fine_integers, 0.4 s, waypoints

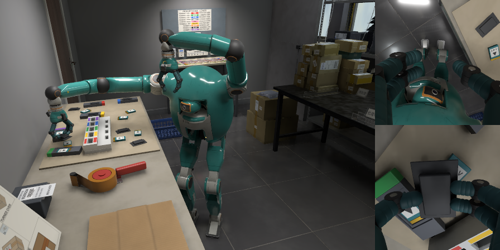R 527 -594 67, 1 0 -100, -99 11 -1, 30, tips 0 -26 130, 12 22 130, -12 22 131. L 369 -41 309, 0 0 -100, 0 -100 0, 38, tips 0 28 145, 12 -27 146, -12 -27 146. Base. Camera 1528 436 637, -87 -30 -38, -31 95 -3
52670,-59423,6658,-20878,23410,-104,3042,0,-2554,12970,1152,2190,13033,-1151,2205,13074,36947,-4111,30855,-31415,-21,-19,3796,0,2809,14511,1151,-2697,14618,-1151,-2697,14618,0,0,0

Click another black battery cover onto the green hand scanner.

58934,-54836,5601,-26285,17198,-257,1575,0,-2250,12877,1151,1927,12953,-1152,2043,12943,36982,-4096,30833,-31423,-19,-4,3810,0,2839,14518,1152,-2708,14612,-1151,-2709,14612,8,1,2
